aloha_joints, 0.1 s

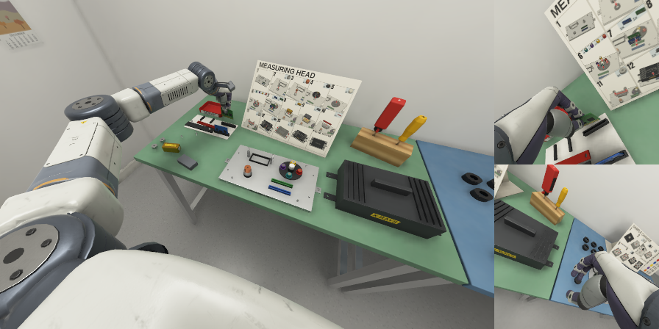R joints 125 105 -102 128 75 -82 35, 395 -456 187, 0 0 -100, 98 -21 0, 28, tips 15 26 125, 24 68 125, 7 68 125, -10 40 66, -21 40 59. L joints 84 51 -84 68 73 -51 21, 729 390 97, 8 0 -100, -100 1 -8, 0, tips 14 -39 124, 23 -49 125, 6 -52 125, -9 -40 58, -21 -40 52. Torso joints 622. Base. Head 23 49. Camera 122 30 511, 60 26 -76, 39 -92 0
[1.473, 0.897, -1.461, 1.189, 1.266, -0.887, 0.358, 0.00, 0.014, -0.039, 0.124, 0.023, -0.049, 0.125, 0.006, -0.052, 0.125, -0.009, -0.040, 0.058, -0.021, -0.040, 0.052, 2.174, 1.837, -1.780, 2.239, 1.316, -1.429, 0.603, 0.29, 0.015, 0.026, 0.125, 0.024, 0.068, 0.125, 0.007, 0.068, 0.125, -0.010, 0.040, 0.066, -0.021, 0.040, 0.059, 0.622, 0.000, 0.000, 0.000, 0.401, 0.856]

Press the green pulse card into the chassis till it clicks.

[1.474, 0.902, -1.463, 1.212, 1.250, -0.893, 0.386, 0.00, 0.018, -0.062, 0.115, 0.021, -0.042, 0.122, 0.006, -0.043, 0.121, -0.010, -0.041, 0.057, -0.021, -0.040, 0.052, 2.174, 1.837, -1.780, 2.239, 1.316, -1.429, 0.602, 0.29, 0.015, 0.026, 0.125, 0.024, 0.068, 0.125, 0.007, 0.068, 0.125, -0.010, 0.040, 0.066, -0.021, 0.040, 0.060, 0.622, 0.000, 0.000, 0.000, 0.398, 0.856]
